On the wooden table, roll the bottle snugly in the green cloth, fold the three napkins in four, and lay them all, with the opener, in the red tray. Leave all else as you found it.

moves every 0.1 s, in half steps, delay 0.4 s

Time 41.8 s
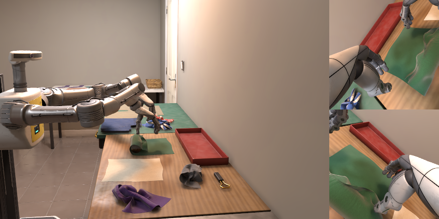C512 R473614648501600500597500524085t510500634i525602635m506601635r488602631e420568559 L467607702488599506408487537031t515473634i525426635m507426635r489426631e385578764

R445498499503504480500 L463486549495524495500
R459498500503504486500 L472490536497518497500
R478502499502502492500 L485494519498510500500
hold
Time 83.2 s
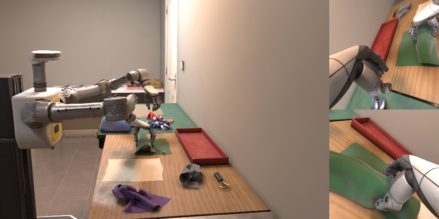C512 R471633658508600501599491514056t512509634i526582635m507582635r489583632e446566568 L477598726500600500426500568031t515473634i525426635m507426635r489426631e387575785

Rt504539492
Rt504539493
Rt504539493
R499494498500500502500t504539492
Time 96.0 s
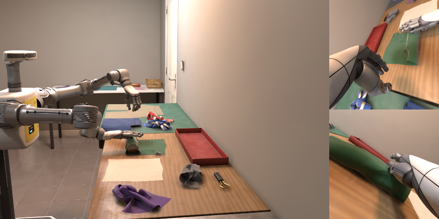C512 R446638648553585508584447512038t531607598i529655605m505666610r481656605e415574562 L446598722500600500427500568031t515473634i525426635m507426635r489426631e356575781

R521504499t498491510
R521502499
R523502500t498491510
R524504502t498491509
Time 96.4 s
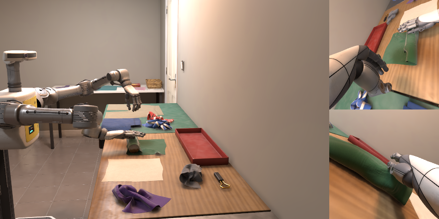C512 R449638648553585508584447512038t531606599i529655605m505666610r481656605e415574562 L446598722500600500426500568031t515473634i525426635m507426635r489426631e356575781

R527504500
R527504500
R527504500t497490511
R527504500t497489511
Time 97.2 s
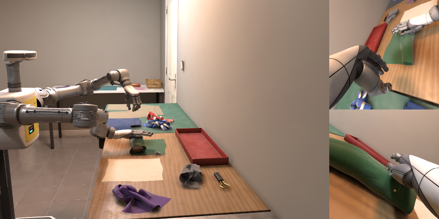C512 R460637649553585508584447512041t530603602i529655605m505666610r481656605e415573562 L446598722500600500427500568031t515473634i525426635m507426635r489426631e356575781

R527502500 L499498498
R526500502t500499500
R526502502t501503497
R527502500t501504496
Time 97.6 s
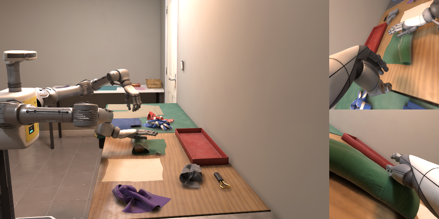C512 R466637650552585508584447512045t529599607i529655605m505666610r481656605e415572562 L446598722500600500427500568031t515473634i525426635m507426635r489426631e356575781

R527504500t501503497
R527502500t501503497
R526500502t501502497
R526500502
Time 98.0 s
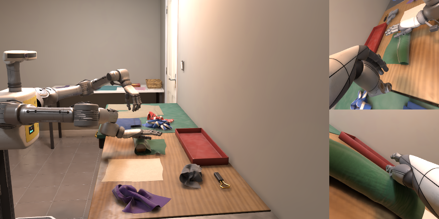C512 R472637651552585508584447512045t529600606i529655605m505666610r481656605e415572563 L446598722500600500427500568031t515473634i525426635m507426635r489426631e356575781

R526498502t500501499
R526500502
R525500500
R524500502
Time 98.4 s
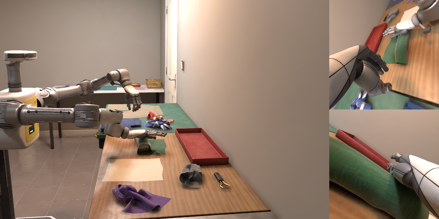C512 R479638652552585508584448512040t530604602i529655605m505666610r481656605e415573565 L446599722500600500427500568031t515473634i525426635m507426635r489426631e356575781

R524500502
R524500502
R525500500
R522500501
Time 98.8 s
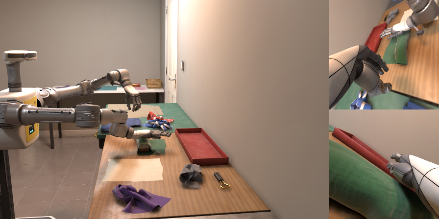C512 R485639652552585508584448512040t530605601i529655605m505666610r481656605e416574567 L446598722500600500427500568031t515473634i525426635m507426635r489426631e356575781

R520500501
R518500500
R518500500
R516500500
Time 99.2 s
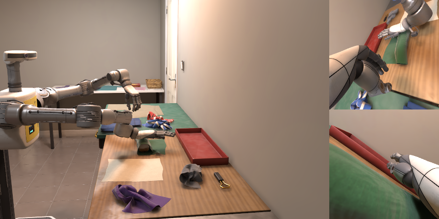C512 R491639653552585508584447512040t530605601i529655605m505666610r481656605e416575569 L446598722500600500427500568031t515473634i525426635m507426635r489426631e356575781

R515500500
R514502501
R512500501
R510500500
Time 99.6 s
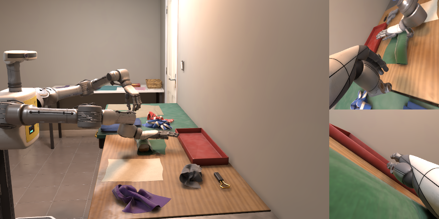C512 R495640654552585508584448512040t530605601i529655605m505666610r481656605e416576571 L446598722500600500427500568031t515473634i525426635m507426635r489426631e356575781

R508500500
R507500498
R505500497
hold
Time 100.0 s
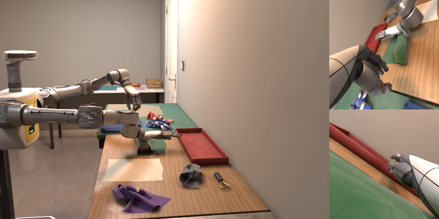C512 R499640654552585508584447512040t530605601i529655605m505666610r481656605e416577573 L446598722500600500427500568031t515473634i525426635m507426635r489426631e356575781

hold
hold
R496486499
R494474500500500498500
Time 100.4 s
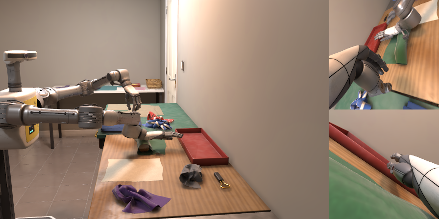C512 R501641654552585508584447512040t530605601i529655605m505666610r481656605e416577574 L446598722500600500427500568031t515473634i525426635m507426635r489426631e356575781

R487470501
R482472500499500498500
R471476499
R463484501
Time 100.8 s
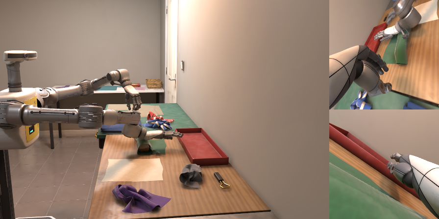C512 R501639654552585508584447512040t530605601i529655605m505666610r481656605e416576574 L446599722500600500427500568031t515473634i525426635m507426635r489426631e356575781

R454488501
R449490500
R442492500
R438494501
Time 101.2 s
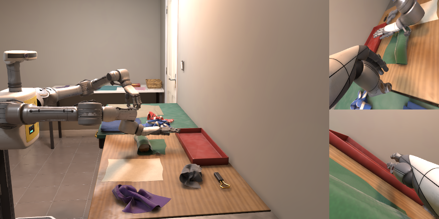C512 R496634655553584507583446512040t530605601i529655605m505666610r481656605e416573572 L446598722500600500427500568031t515473634i525426635m507426635r489426631e356575781

R438496501
R440496501
R442498500
R446500501
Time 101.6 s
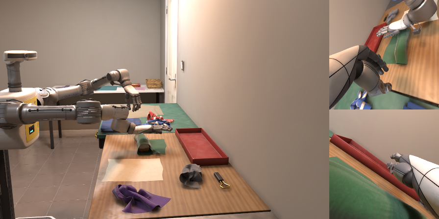C512 R484632656553584508583446512040t530605601i529655605m505666610r481656605e416570569 L446598722500600500427500568031t515473634i525426635m507426635r489426631e356575781

R454506501
R461512500
R469514499
R478512499
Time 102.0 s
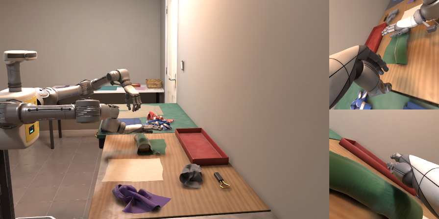C512 R472632656553584508583446512040t530605601i529655605m505666610r481656605e415569568 L446599722500600500427500568031t515473634i525426635m507426635r489426631e356575781

R486506499
hold
hold
hold
